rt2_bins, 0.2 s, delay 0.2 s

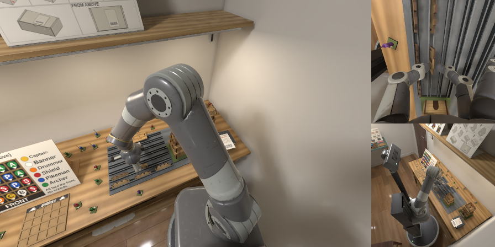R 355 397 903, 0 0 -100, 95 31 0, 15, tips 0 -20 176, 30 124 157, 0 18 178, -30 124 157. Base. Camera 16 150 1646, 64 -5 -77, -8 -100 0

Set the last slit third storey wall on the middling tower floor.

0 128 127 118 128 128 128 230 128 128 128 128 128 128 128 128 128 128 128 128 128 128 128
